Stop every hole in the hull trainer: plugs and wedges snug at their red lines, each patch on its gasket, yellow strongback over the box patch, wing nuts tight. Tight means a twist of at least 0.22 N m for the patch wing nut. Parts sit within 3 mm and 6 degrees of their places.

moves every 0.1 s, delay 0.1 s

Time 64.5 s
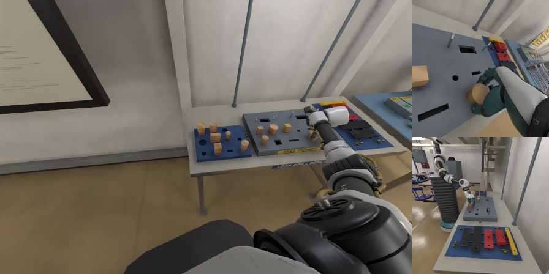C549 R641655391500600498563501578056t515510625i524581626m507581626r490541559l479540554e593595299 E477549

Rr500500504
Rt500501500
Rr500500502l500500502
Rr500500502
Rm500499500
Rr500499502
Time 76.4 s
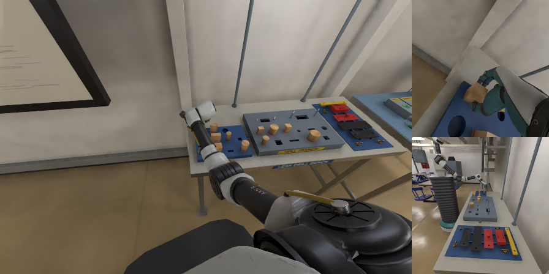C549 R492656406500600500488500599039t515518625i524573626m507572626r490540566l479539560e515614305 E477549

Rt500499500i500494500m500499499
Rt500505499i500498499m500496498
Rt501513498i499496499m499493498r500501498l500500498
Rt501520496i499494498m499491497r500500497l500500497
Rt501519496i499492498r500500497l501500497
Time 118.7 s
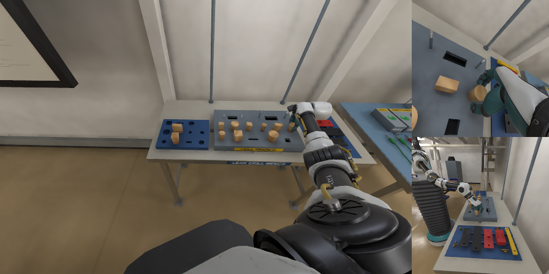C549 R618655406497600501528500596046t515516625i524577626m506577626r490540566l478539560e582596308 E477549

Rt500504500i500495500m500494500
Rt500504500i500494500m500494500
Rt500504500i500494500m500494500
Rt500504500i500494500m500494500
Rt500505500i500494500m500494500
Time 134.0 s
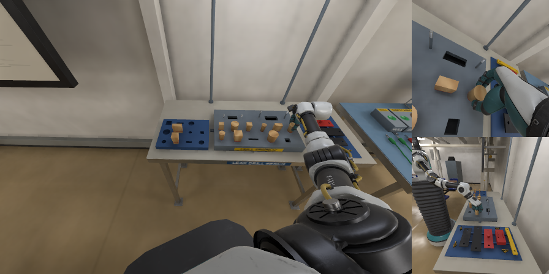C549 R618655406497600501528500596033t515522625i524570625m506570625r490540566l478539560e583596308 E477549

Ri500496500m500496500
Ri500501500m500496500
Rt500505500i500499500m500499500r500501499
Rt501512498i499496499m500497499r500501498l501500498
Rt501514497i499494499m500496498r500500497
Rt501510498i499495499r500500497l501500497
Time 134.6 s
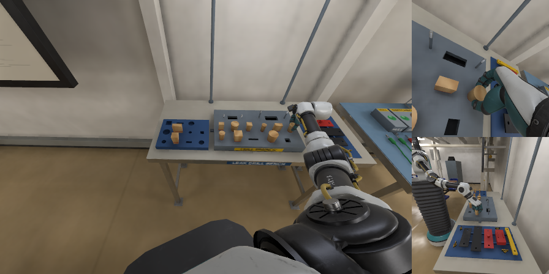C549 R618655406497600501528500596030t515523624i523569625m506568625r490541565l479539559e583596308 E477549

Rt501511498i500494499m500495498r500500497
Rr500500497l501500497
Rr500500497
Rt500512497r500500497l500500498
Rm500494498r500501497l500500498
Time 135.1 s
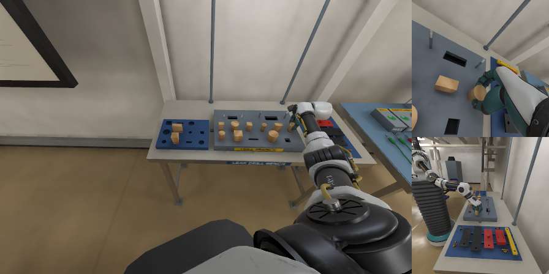C549 R618655406497600501528500596030t515523624i524568625m506568625r490540560l479539555e583596308 E477549

Rt500506499i499497499m500497499r500500499l500500499
Rt500500501i500499500m499500500r500500502l500500501
Rt500498500i500502500m500502500
Rt500496500i500504500m500504500
Rt500492499i500510500m501509500r500500502l501500502
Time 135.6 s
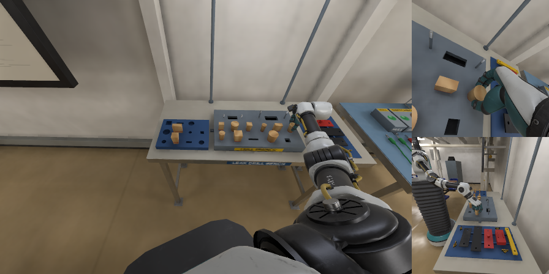C549 R618655406497600501528500596035t515520625i524570625m506570625r490540561l479539555e583596308 E477549

Rt500494500i500508500
Rt500497500r500500503l500500502
Rl500500502
Rt500501500r500500502
Rr500500502l500500502
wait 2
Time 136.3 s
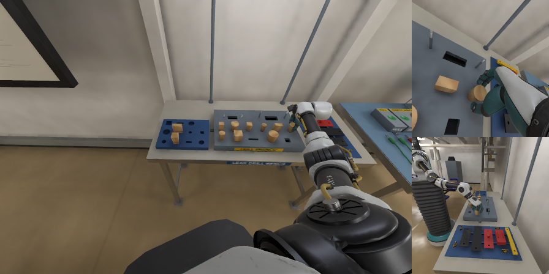C549 R618655406497600501528500596047t515516624i524578625m506578625r491540565l479539559e583596308 E477549

Rt500505500i500495500m500495500
hold
Rt500505500i500495500m500495500
Rt500504500i500494500m500495500
Rt500504500i500495500m500496500
Rt500504500i500494500m500495500
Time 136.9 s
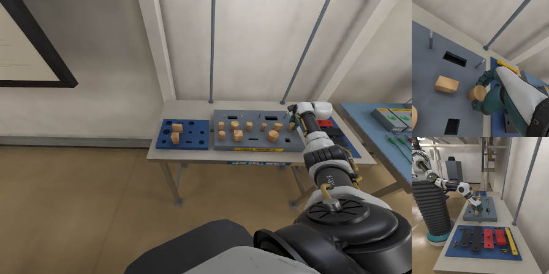C549 R618655406497600501528500596033t515522625i524570626m506570625r491540566l479539559e583596308 E477549

Rt500499500i500494500m500495500
Rt500503499i499498499m500499499
Rt501511498i499496499m500497499r500500499l500500499
Rt501518496i499493498m500495498r500500497l501500497
Rt501519496i499492498m500493498
Rt501519495i499490497m500492497r500500497l501501497
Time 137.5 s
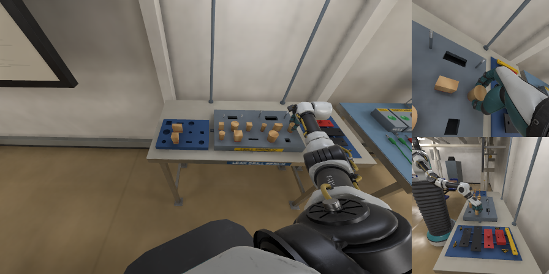C549 R618655406497600501528500596029t515524624i524568626m506568625r491540563l479539557e583596308 E477549

Rr500500497
Rl500500498
Ri498491498r499500497l500500498
Rt501514497i499493498m499494498r500500498
Rt500505499i500498499m500498499r500500501l500501500
Rt500499500i500501500m500501500l500500501
Rt500497500i500503500m500503500
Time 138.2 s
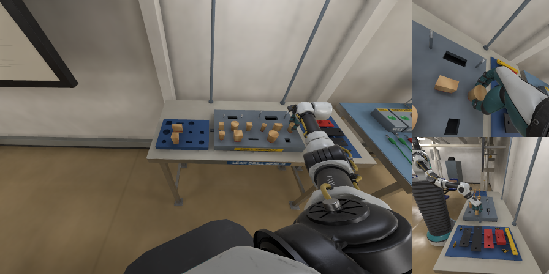C549 R618655406497600501528500596031t515522624i525569625m506569625r491540560l479540554e583596308 E477549

Rt500495500i500505500m500505500
Rt500492500i500509500m500509500r500500502l500500502
Rt500494500r500501503l501499503
Rt500498500i499504500r500501503
Rr500500502l500499502
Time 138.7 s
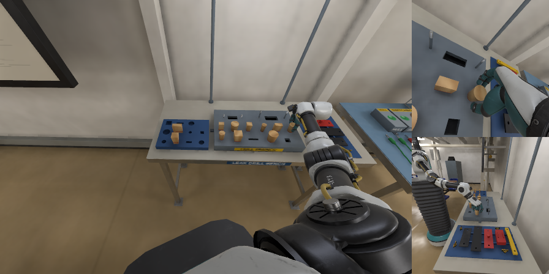C549 R618655406497600501528500596048t515515624i524578625m506578625r491541564l479539557e583596308 E477549

Rr499500502l500500502
hold
hold
Rr500500501l500500501
R498498498
R498499498
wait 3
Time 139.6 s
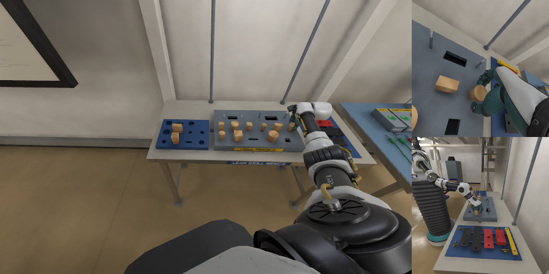C549 R618655406497600501528500596048t515516624i524578625m506578625r490540566l479539560e582596308 E477549

R499497498t500505500i500495500m500495500
R499496498
Rt500505500i500495500m500496500
Rt500504500i500495500m500496500
Rt500504500i500495500m500496500
Rt500499500i500495500m500496500
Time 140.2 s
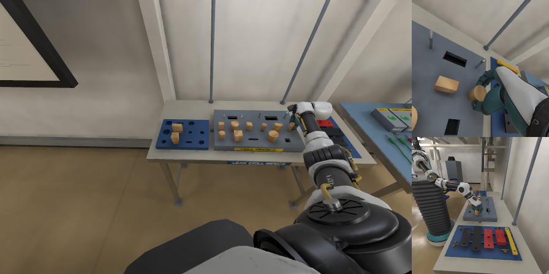C549 R618655406497600501528500596034t515521625i524570625m506571625r490540566l479539560e582596308 E477549

Rt500499500i500495500m500496500
Rt500493500i500510500m500508501
Rt500495499i500513499m500509500
Rt500496500i500511500
Rt500499500i500502500
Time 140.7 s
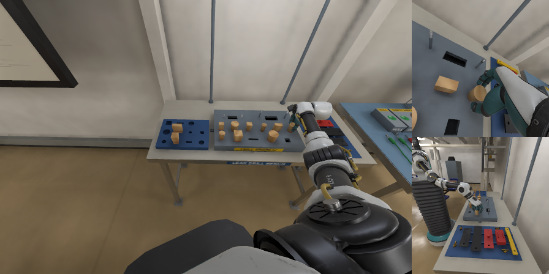C549 R618655406497600501528500596048t515516624i524580625m506577625r490540566l479539560e582596308 E477549

hold
Ri500498500
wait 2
Rt500505500i500495500m500495500
hold
Rt500505500i500495500m500495500
Rt500505500i500495500m500495500
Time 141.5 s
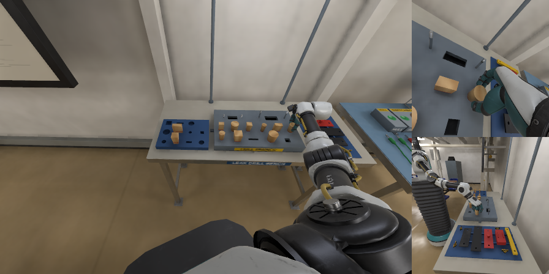C549 R618655406497600501528500596038t515520625i524573625m506573625r490540566l479539560e582596308 E477549

Rt500504500i500495500m500495500
Rt500500499i500495500m500495500
Rt500499500i500495500m500495500
Rt500502500i500499500m500499500
R498498497500500499500t501510499i499497499m500498499r500500499l500500499
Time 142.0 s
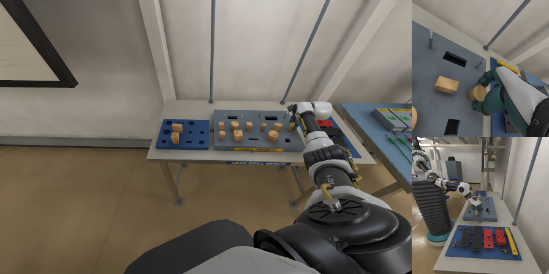C549 R618655406497600501528500596032t515520625i524568626m506567626r490540566l479539560e582596308 E477549

R498498497t501517497i499495499m500495498r500500497l501500497
Rt501519495i499492498m500493497
Rr500500497l501501497
Rt501518495i499490497m499491497r500500497l501501497
hold
Rt501518496r500500497l500500498
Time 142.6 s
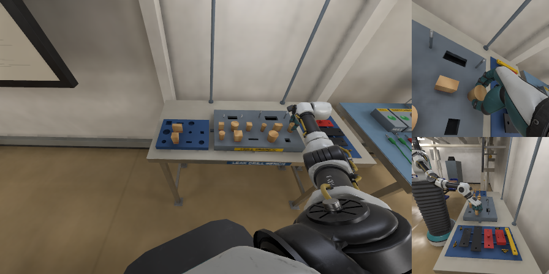C549 R618655406497600501528500596029t515523624i524567625m506567625r490540561l479540555e582597308 E477549

hold
Rr500501497l500500498
Rt501514497i499493499m500494498
Rt500505499i500498499m500498499r500500501l501500500
Rt500499500i500501500m500501500l500500501
Rt500497500i500503500m500503500
Rt500495500i500505500m500505500
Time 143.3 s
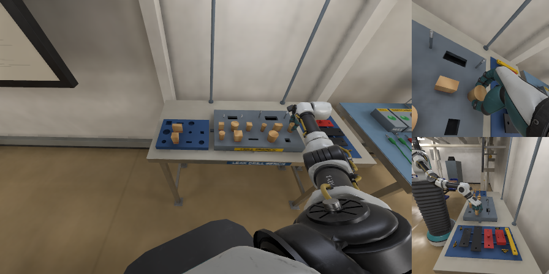C549 R618655406497600501528500596033t515521624i524569625m506569625r490541559l479540553e582596308 E477549

Rt500492500i500509500m500510500r500500502l500500502
Rt500495500m500508500r500500504l501499503
Rt500498500l501498503
Rr500500503l501499502
Rr500500502l500500502
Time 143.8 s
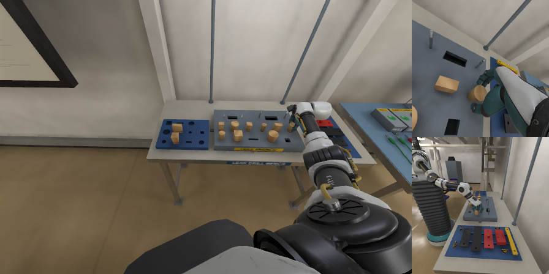C549 R618655406497600501528500596048t515515624i524578625m506578625r490540564l479538558e582596308 E477549

Rr500500502
hold
Rl500501501
Rr500500501
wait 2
Rt500505500i500495500m501495500
hold
Rt500505500i500495500m500495500
Rt500505500i500495500m500495500
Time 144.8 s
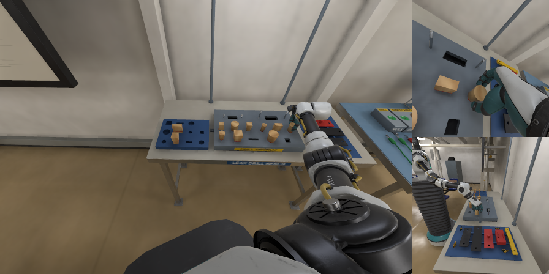C549 R618655406497600501528500596039t515520625i524573625m507573625r490540566l479539559e582596308 E477549

Ri500495500m500495500
Rt500504500i500495500m500495500
Rt500499500i500495500m500495500
Rt500493500i499510500m500510500
Rt500492499i499513499m500512499
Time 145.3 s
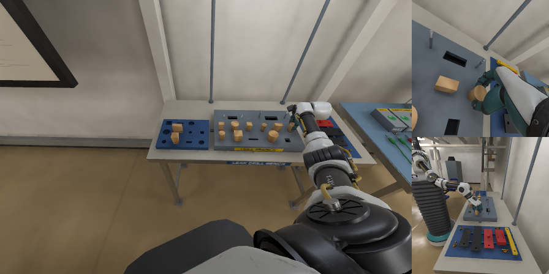C549 R618655406497600501528500596035t515519625i524570626m507570625r490540566l479539559e582596308 E477549

Rt500495499
Rt500499500i500502500m500502500
hold
hold
Ri500499500
hold
